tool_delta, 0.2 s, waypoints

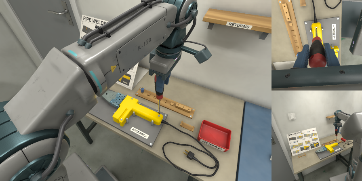R 76 335 327, 0 100 0, -54 0 -84, 32. Camera 567, -2 74 67, 100 3 0

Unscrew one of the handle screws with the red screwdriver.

R500498500499500558491
